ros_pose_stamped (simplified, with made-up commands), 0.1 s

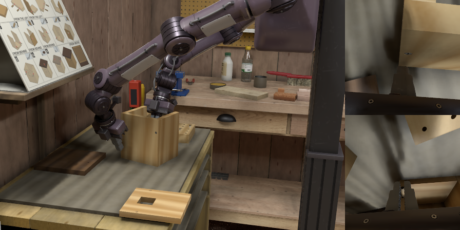R 515 -82 67, 13 45 -88, -96 29 0, 6. L 576 107 61, -16 -49 -86, -95 30 1, 0. Base. Camera 19 1569 595, 24 -94 -26, -97 -25 2
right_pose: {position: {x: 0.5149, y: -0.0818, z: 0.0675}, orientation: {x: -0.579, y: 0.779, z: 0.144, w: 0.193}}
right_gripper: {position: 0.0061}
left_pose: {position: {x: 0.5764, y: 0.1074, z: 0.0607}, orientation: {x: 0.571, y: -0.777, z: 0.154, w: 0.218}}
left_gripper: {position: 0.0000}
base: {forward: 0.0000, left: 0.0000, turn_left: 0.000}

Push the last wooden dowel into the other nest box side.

right_pose: {position: {x: 0.5194, y: -0.0777, z: 0.0638}, orientation: {x: -0.579, y: 0.779, z: 0.144, w: 0.194}}
right_gripper: {position: 0.0000}
left_pose: {position: {x: 0.5761, y: 0.1068, z: 0.0612}, orientation: {x: 0.571, y: -0.776, z: 0.154, w: 0.217}}
